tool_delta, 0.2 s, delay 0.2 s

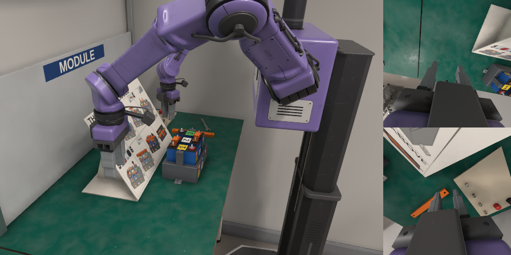R -87 549 1243, 0 100 -1, -76 1 65, 29. L -177 422 640, 0 100 0, 18 0 98, 46. Base. Camera 1435, 1 44 90, 100 -3 0

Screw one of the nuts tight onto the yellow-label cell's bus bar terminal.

R504561514499500506500 L500499500500500500500 B500500500
